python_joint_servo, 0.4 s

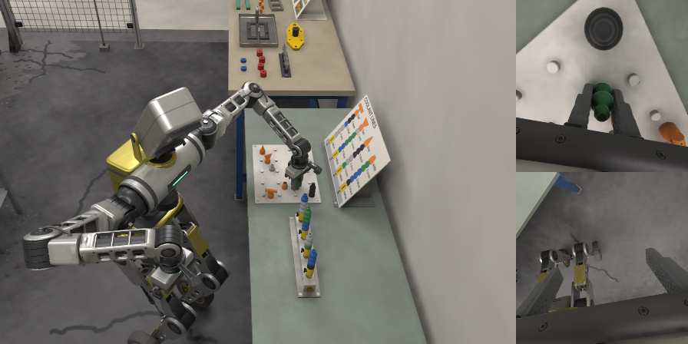R joints -9 121 29 115 -55 92 -144, 334 -315 1094, 0 0 -100, 0 -100 0, 110. L joints 81 92 -107 104 -97 64 -1, 316 481 784, 0 1 -100, -25 -97 -1, 25. Torso joints 372. Base. Camera 829 -810 2193, -34 63 -70, 86 50 3
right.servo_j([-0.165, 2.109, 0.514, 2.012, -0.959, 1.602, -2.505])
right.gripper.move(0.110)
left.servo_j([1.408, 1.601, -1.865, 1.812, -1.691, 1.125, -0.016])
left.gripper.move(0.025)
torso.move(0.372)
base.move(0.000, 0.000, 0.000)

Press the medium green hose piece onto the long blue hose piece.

right.servo_j([-0.164, 2.108, 0.513, 2.012, -0.960, 1.603, -2.505])
left.servo_j([1.424, 1.621, -1.838, 1.831, -1.685, 1.167, -0.020])
left.gripper.move(0.000)
